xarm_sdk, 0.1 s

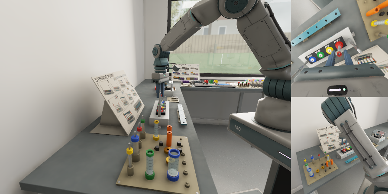R 474 -280 150, 0 1 -100, 70 72 1, 27. Camera 679 421 338, -17 -95 -26, -98 18 -1
arm.set_servo_cartesian([473.8, -279.7, 150.0, 179.6, -0.6, 135.8])
arm.set_gripper_position(208)

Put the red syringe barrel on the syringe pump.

arm.set_servo_cartesian([474.4, -280.5, 148.9, 179.6, -0.6, 146.8])
arm.set_gripper_position(209)
